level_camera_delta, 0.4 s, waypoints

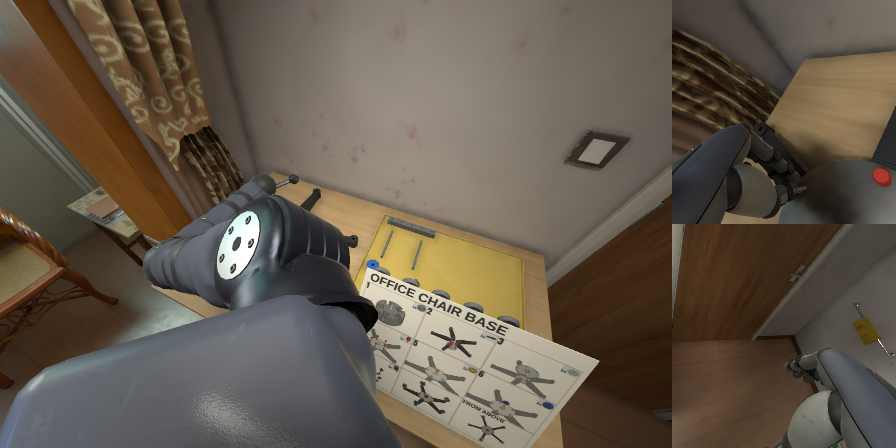R 490 238 -245, 0 100 0, 95 0 32, 96, tips 15 -12 123, 21 106 124, 4 106 125, -13 107 122, -28 104 102. L -248 646 646, -1 100 1, 53 1 -85, 0, tips 15 -41 124, 24 -50 126, 6 -51 125, -10 -40 66, -21 -39 60. Base. Head 72 48. Camera 736, 0 74 67, 100 0 0

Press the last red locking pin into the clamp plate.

R500500500 L499517500t502476489i496512495m499511494r500500495l501499495 B500500500
